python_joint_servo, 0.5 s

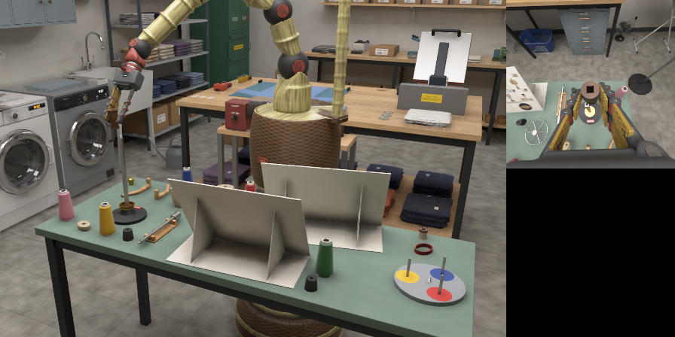R joints 27 19 31 82 58 35 85, 738 -206 387, 58 25 -77, 39 -92 0, 33. Torso joints 372. Base. Camera 1533 1287 805, -66 -67 -35, -71 70 1
arm.servo_j([0.469, 0.326, 0.536, 1.435, 1.012, 0.608, 1.477])
arm.gripper.move(0.033)
torso.move(0.372)
base.move(0.000, 0.000, 0.000)

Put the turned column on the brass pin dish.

arm.servo_j([0.467, 0.335, 0.557, 1.429, 1.044, 0.605, 1.432])
arm.gripper.move(0.024)
